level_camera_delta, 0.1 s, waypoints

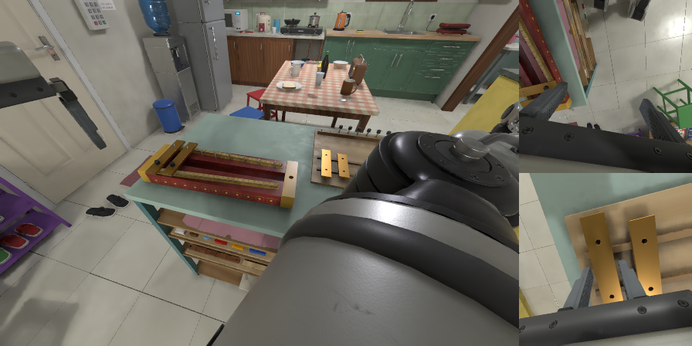R 613 394 356, -4 99 -13, -96 0 26, 40. L -287 151 180, 0 100 0, -63 0 -77, 110. Base. Head -51 44. Camera 426, 0 70 71, 100 0 0

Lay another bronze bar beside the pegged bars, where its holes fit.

R500506500500500500500 L500500501 B500500500 E503499
